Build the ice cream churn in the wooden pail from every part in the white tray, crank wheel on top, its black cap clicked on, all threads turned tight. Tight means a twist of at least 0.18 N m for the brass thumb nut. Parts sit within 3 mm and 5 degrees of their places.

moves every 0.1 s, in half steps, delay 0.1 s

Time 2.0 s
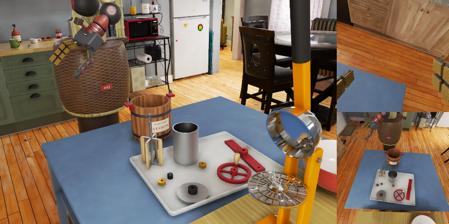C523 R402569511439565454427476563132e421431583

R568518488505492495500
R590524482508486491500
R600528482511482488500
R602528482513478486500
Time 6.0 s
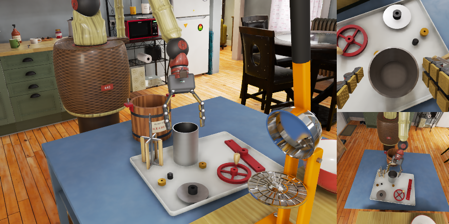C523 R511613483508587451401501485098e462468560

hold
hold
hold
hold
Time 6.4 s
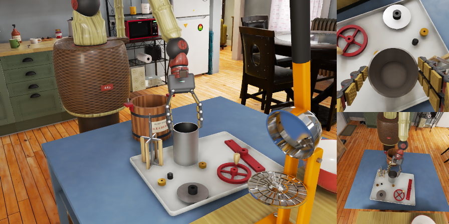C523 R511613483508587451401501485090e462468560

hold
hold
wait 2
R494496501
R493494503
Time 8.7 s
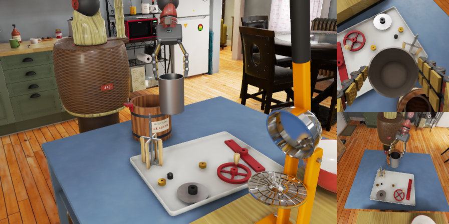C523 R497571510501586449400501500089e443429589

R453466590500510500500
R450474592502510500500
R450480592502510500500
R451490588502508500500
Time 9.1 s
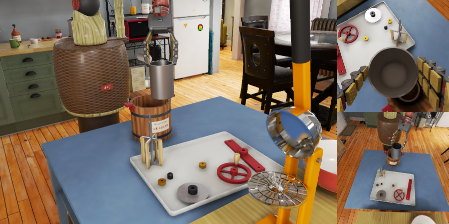C523 R486564532497586449400502508089e433422601

R454498582502506500500
R464504564
R477506544
R487504522502502500500
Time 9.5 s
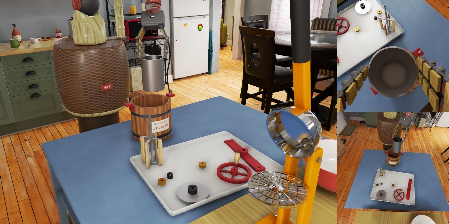C523 R479565546496586450401502510089e428420608

hold
hold
R496496501
hold
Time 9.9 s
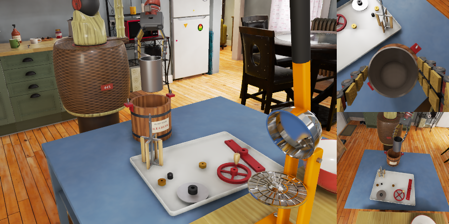C523 R479566546495587451401501511089e428420608

hold
hold
R497494504
hold
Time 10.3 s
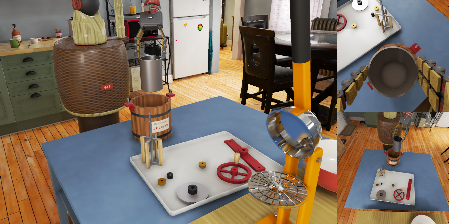C523 R479566547496587451401501511089e428420608

hold
hold
R491506484
R486520469
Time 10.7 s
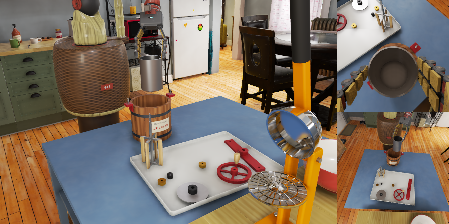C523 R479566546496587450401501511089e428421608

R483540464
R484554468
R490564481
R493566494500500502500
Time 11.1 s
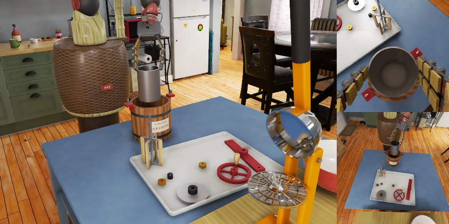C523 R476578538495587451401501511089e435428601

R495568503
R495570505
R495570503
R495568503
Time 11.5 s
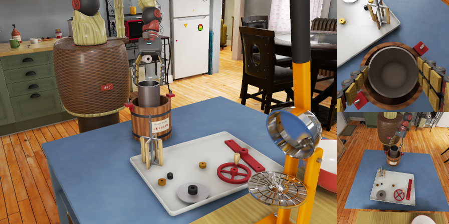C523 R476594539495587451401500511089e442439596

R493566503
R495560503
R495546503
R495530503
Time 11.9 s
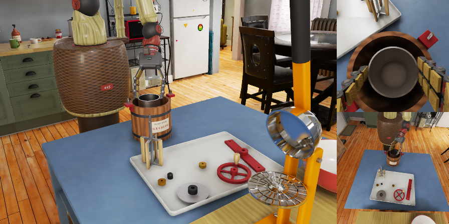C523 R476607539495587451401500511089e447450593

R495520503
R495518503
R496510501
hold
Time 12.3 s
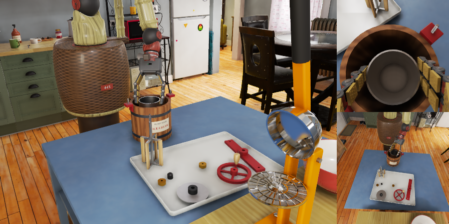C523 R476611539495587451401500511088e449453592

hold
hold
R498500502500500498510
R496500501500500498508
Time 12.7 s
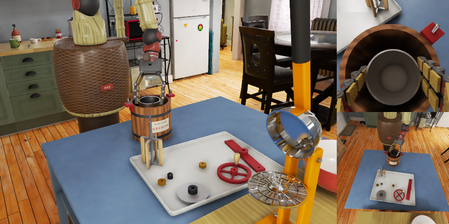C523 R476611539495587451401500511088e449454592

hold
hold
R498496502
R495496503500500500500
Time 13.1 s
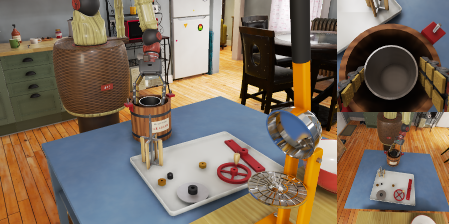C523 R476612539495587451401501511096e448454592

hold
hold
R496490501504500501500
R496484499510500502500
R498480500512500502500
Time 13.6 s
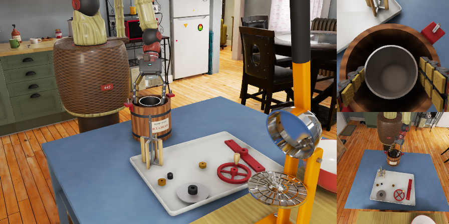C523 R476611539494588453401500511096e449451591

R498482500510500502500
hold
R498494500
hold
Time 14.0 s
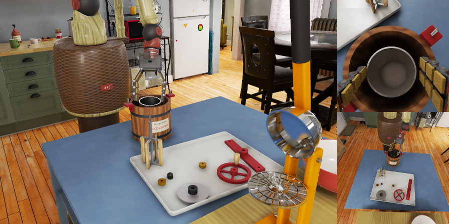C523 R476608539493590458401498511096e449448589

R496496501500500500482
hold
hold
hold
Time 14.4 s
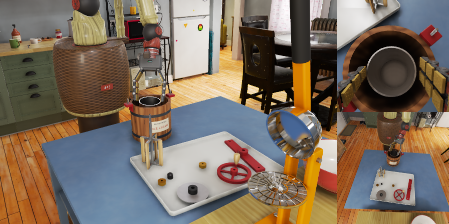C523 R476608539493590458401498511095e449448589

hold
R498498502
hold
hold
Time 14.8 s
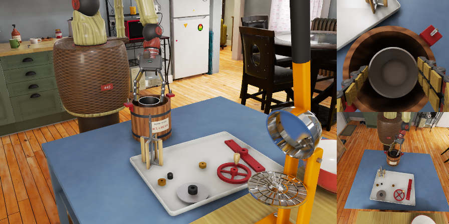C523 R476608539493590458401498511089e449448589

hold
hold
R498492500498500498500
R498486498
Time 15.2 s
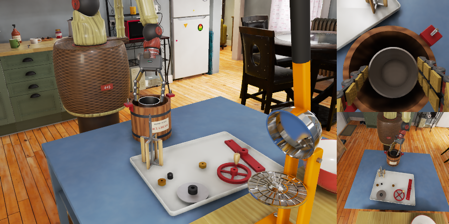C523 R476608539493590458401498511089e449448589

R501484496497500495500
R503488496495500493500
R500492498495500495500
hold
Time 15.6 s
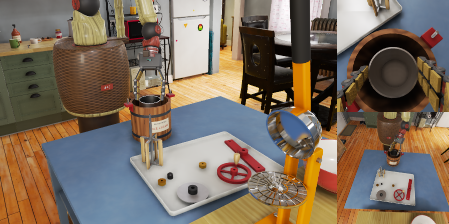C523 R477606538497589455401502511089e446448591

hold
hold
hold
hold
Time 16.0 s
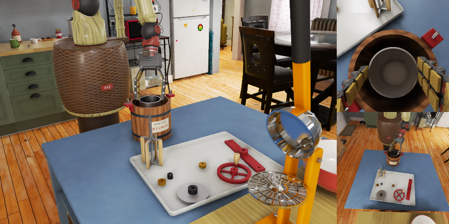C523 R477606538497589455401502511089e446448591

R496496499
hold
hold
hold
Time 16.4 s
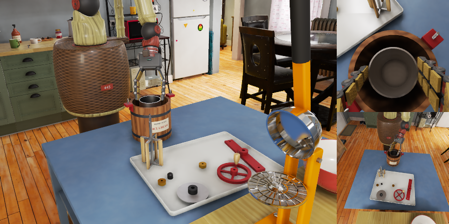C523 R477606537497589455401502511089e446448591

R498500502
R496506501498500498500
R495512503
R496512501
R498510502
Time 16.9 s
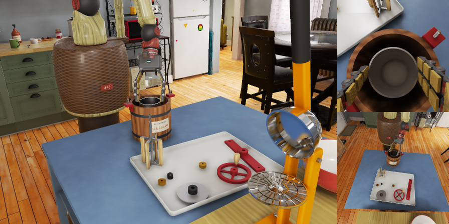C523 R477609538498589454401503511089e446451591

R496510501
R496506501
hold
hold
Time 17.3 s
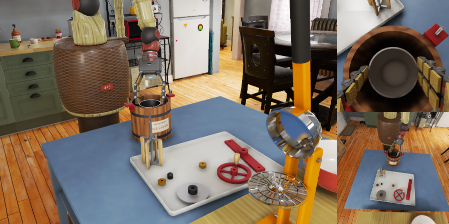C523 R477611538498589454401503511089e447452591

R498500500500500498510
R498500500500500498506
hold
hold
hold
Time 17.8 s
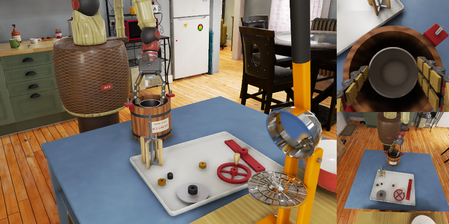C523 R477611538498589454401503511091e447452590

hold
R495496503500500500500
R495496503
hold
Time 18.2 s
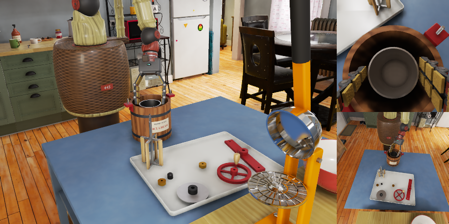C523 R477611538498589454401503511095e447453591

hold
R496478499
R496458499500500500460
R499446496500500500460
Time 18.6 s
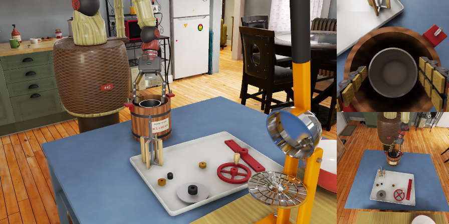C523 R477606537498589454401503511095e445449591

R498446489500498500460
R500450463496496499500
R501456435492492500500
R504464413490488500460
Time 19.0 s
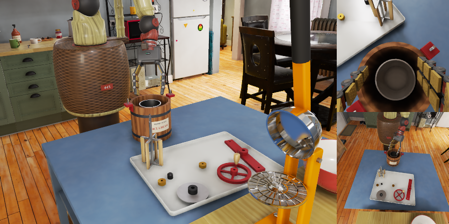C523 R477597530500588452400504507082e441442590

R504470403488486500463
R502472400485486501500
R502474400485486501500
R504478401484486501500
